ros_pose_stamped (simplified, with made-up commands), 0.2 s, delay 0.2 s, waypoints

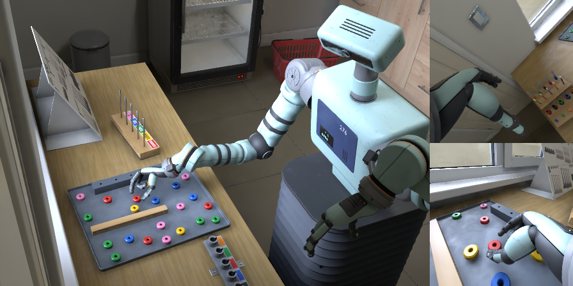R 600 -250 25, 61 36 -71, 51 -86 0, 19, tips 13 17 104, 13 62 105, 6 36 62. L 405 390 425, 0 0 -100, -100 0 0, 81, tips 13 10 103, 18 -89 104, 3 -90 105. Base. Camera 889 870 1137, -34 -71 -62, -92 39 6
right_pose: {position: {x: 0.6003, y: -0.2495, z: 0.0253}, orientation: {x: -0.892, y: -0.242, z: -0.368, w: 0.101}}
right_gripper: {position: 0.0195}
right_thumb: {thumb_x: 0.0130, thumb_y: 0.0171, thumb_z: 0.1042}
right_index: {index_x: 0.0133, index_y: 0.0619, index_z: 0.1049}
right_middle: {middle_x: 0.0056, middle_y: 0.0365, middle_z: 0.0625}
left_pose: {position: {x: 0.4048, y: 0.3902, z: 0.4254}, orientation: {x: 0.707, y: -0.707, z: 0.000, w: 0.000}}
left_gripper: {position: 0.0806}
left_thumb: {thumb_x: 0.0127, thumb_y: 0.0103, thumb_z: 0.1033}
left_index: {index_x: 0.0178, index_y: -0.0890, index_z: 0.1043}
left_middle: {middle_x: 0.0034, middle_y: -0.0895, middle_z: 0.1052}
base: {forward: 0.0000, left: 0.0000, turn_left: 0.000}

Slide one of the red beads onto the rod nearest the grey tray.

right_pose: {position: {x: 0.6039, y: -0.2480, z: 0.0175}, orientation: {x: -0.891, y: -0.241, z: -0.370, w: 0.100}}
right_gripper: {position: 0.0188}
right_thumb: {thumb_x: 0.0131, thumb_y: 0.0172, thumb_z: 0.1041}
right_index: {index_x: 0.0133, index_y: 0.0620, index_z: 0.1049}
right_middle: {middle_x: 0.0056, middle_y: 0.0365, middle_z: 0.0620}
left_pose: {position: {x: 0.4043, y: 0.3890, z: 0.4259}, orientation: {x: 0.707, y: -0.707, z: 0.000, w: 0.000}}
base: {forward: 0.0002, left: 0.0007, turn_left: 0.000}
